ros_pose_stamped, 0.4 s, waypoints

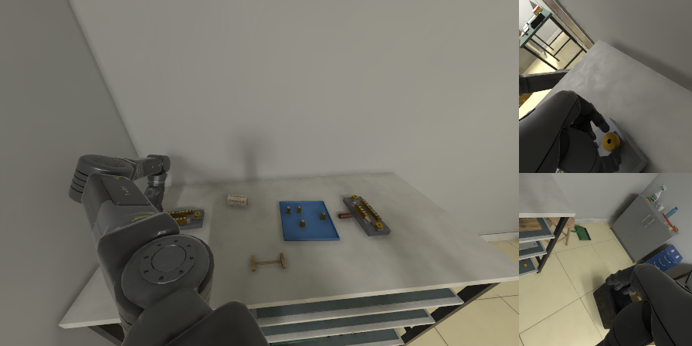R 318 -387 312, 1 0 -100, 100 0 1, 96, tips 15 -12 123, 21 106 124, 4 106 125, -13 107 122, -28 104 102. L -27 730 46, 0 0 -100, 66 75 0, 17, tips 15 -25 124, 15 -70 125, 7 -44 74, -10 -40 66, -21 -39 60. Base. Head 56 32. Camera 52 75 576, 47 70 -54, 82 -57 -2
right_pose: {position: {x: 0.3183, y: -0.3870, z: 0.3122}, orientation: {x: 0.706, y: 0.708, z: 0.002, w: 0.003}}
right_gripper: {position: 0.0960}
right_thumb: {thumb_x: 0.0150, thumb_y: -0.0120, thumb_z: 0.1231}
right_index: {index_x: 0.0211, index_y: 0.1057, index_z: 0.1242}
right_middle: {middle_x: 0.0039, middle_y: 0.1063, middle_z: 0.1253}
right_ring: {ring_x: -0.0125, ring_y: 0.1067, ring_z: 0.1216}
right_little: {little_x: -0.0282, little_y: 0.1044, little_z: 0.1022}
left_pose: {position: {x: -0.0268, y: 0.7303, z: 0.0460}, orientation: {x: 0.354, y: 0.935, z: 0.001, w: 0.000}}
left_gripper: {position: 0.0171}
left_thumb: {thumb_x: 0.0153, thumb_y: -0.0246, thumb_z: 0.1239}
left_index: {index_x: 0.0151, index_y: -0.0695, index_z: 0.1252}
left_middle: {middle_x: 0.0067, middle_y: -0.0439, middle_z: 0.0740}
left_ring: {ring_x: -0.0098, ring_y: -0.0404, ring_z: 0.0657}
left_little: {little_x: -0.0212, little_y: -0.0390, little_z: 0.0596}
base: {forward: 0.0000, left: 0.0000, turn_left: 0.000}
head: {pan: 0.969, tilt: 0.561}

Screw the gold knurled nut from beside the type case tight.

right_pose: {position: {x: 0.3185, y: -0.3874, z: 0.3122}, orientation: {x: 0.707, y: 0.708, z: 0.000, w: -0.001}}
left_pose: {position: {x: -0.0268, y: 0.7303, z: 0.0463}, orientation: {x: 0.354, y: 0.935, z: 0.001, w: 0.000}}
left_gripper: {position: 0.0111}
left_thumb: {thumb_x: 0.0153, thumb_y: -0.0287, thumb_z: 0.1239}
left_index: {index_x: 0.0151, index_y: -0.0655, index_z: 0.1252}
left_middle: {middle_x: 0.0067, middle_y: -0.0440, middle_z: 0.0742}
left_ring: {ring_x: -0.0099, ring_y: -0.0404, ring_z: 0.0655}
left_little: {little_x: -0.0215, little_y: -0.0390, little_z: 0.0588}
base: {forward: 0.0003, left: -0.0001, turn_left: 0.000}
